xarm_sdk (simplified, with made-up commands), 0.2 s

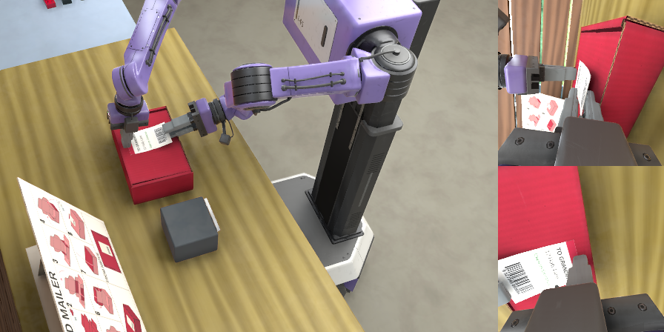R 603 -35 869, 14 0 -99, 99 0 14, 0. L 488 -34 873, 97 -3 -26, -26 1 -97, 13. Base. Camera 734 991 2044, -27 -56 -78, -93 35 7
right.set_servo_cartesian([603.4, -34.6, 868.6, 171.9, 0.1, 89.9])
right.set_gripper_position(0)
left.set_servo_cartesian([488.4, -33.6, 872.9, -105.0, -0.1, -92.0])
left.set_gripper_position(120)
base.move(0.0, 0.0, 0.0)

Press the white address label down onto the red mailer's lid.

right.set_servo_cartesian([603.4, -34.8, 866.6, 171.9, 0.1, 89.9])
left.set_servo_cartesian([467.0, -34.6, 880.2, -106.5, 0.2, -91.0])
base.move(0.2, 0.0, 0.0)
